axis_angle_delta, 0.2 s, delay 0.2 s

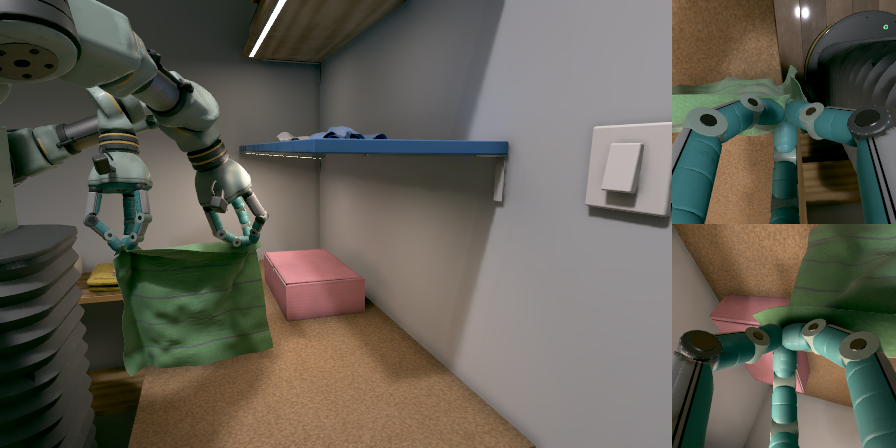R 540 -125 232, 39 24 -89, -74 66 -15, 0, tips 0 -9 143, 6 3 142, -7 5 143. L 339 -124 232, 1 -24 -97, -92 -39 8, 1, tips 0 9 143, 8 -3 143, -7 -3 143. Base. Camera 461 -870 385, 30 94 -17, 95 -31 1

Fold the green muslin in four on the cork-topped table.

right position: -0.1 3.7 -2.6; rotation: 0.74 -0.66 0.14 0.2; gripper: 0.9; thumb: 0.0 1.5 -0.9; index: -2.0 -1.0 -1.5; middle: 2.1 -1.3 -1.6
left position: -0.1 3.7 -2.6; rotation: 0.66 0.70 -0.28 0.1; gripper: 0.9; thumb: 0.0 -1.5 -0.9; index: -2.2 1.1 -1.6; middle: 2.2 1.1 -1.6
base: 0.0 0.0 0.0
